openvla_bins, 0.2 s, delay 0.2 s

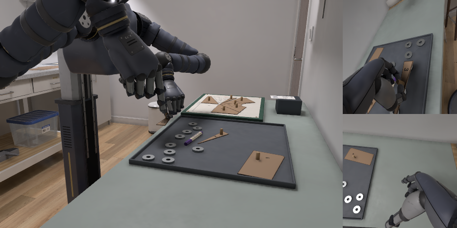R -60 -44 588, -8 67 74, 74 53 -41, 72, tips 15 -12 123, 15 106 124, 6 44 75, -10 40 66, -21 39 60. L -12 16 1026, 0 97 26, -37 -24 90, 2, tips 17 -33 106, 18 -57 108, 6 -44 71, -10 -40 63, -22 -40 58. Base. Camera 363, 0 -97 -26

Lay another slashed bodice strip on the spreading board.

128 128 128 128 128 128 191 128 128 128 128 128 128 128 128 128 128 128 128 128 128 128 156 123 148 128 101 121 1 128 128 128 128 128 128 128 128 128 128 128 128 128 128 128 128 128 128
